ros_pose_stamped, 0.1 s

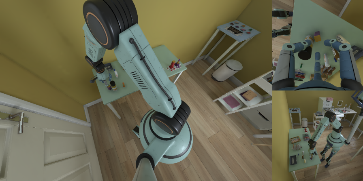R 482 51 113, 0 -1 -100, 91 -41 0, 42, tips 0 -29 146, 25 15 146, -25 15 147. Base. Camera 18 165 744, 34 -33 -88, -70 -72 0
pose: {position: {x: 0.4824, y: 0.0508, z: 0.1129}, orientation: {x: 0.841, y: 0.541, z: -0.002, w: 0.003}}
gripper: {position: 0.0419}
thumb: {thumb_x: 0.0000, thumb_y: -0.0287, thumb_z: 0.1462}
index: {index_x: 0.0248, index_y: 0.0147, index_z: 0.1464}
middle: {middle_x: -0.0255, middle_y: 0.0146, middle_z: 0.1467}
base: {forward: 0.0000, left: 0.0000, turn_left: 0.000}

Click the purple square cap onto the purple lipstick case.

pose: {position: {x: 0.4831, y: 0.0516, z: 0.0909}, orientation: {x: 0.840, y: 0.542, z: 0.000, w: 0.002}}
index: {index_x: 0.0246, index_y: 0.0147, index_z: 0.1465}
middle: {middle_x: -0.0255, middle_y: 0.0147, middle_z: 0.1467}
